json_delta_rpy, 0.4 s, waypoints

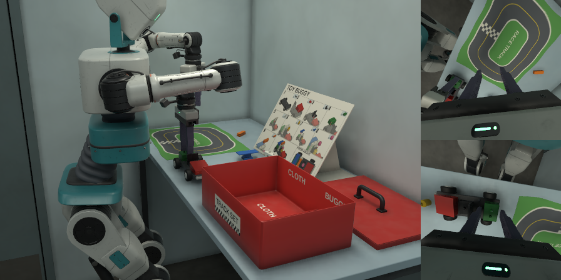R 278 60 839, 0 0 -100, -19 98 0, 54. L 339 271 966, 0 0 -100, 63 78 0, 54. Base. Camera 66 -1469 1375, 18 93 -30, 98 -19 -1

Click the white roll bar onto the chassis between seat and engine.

{"right": {"position": {"x": 37.3, "y": -17.6, "z": 40.0}, "rotation": {"roll": -0.4, "pitch": 0.3, "yaw": -13.8}, "grip": 0.33}, "left": {"position": {"x": 0.0, "y": 0.0, "z": -0.2}}, "base": {"forward": -0.5, "left": -0.1, "turn_left": 0.0}}
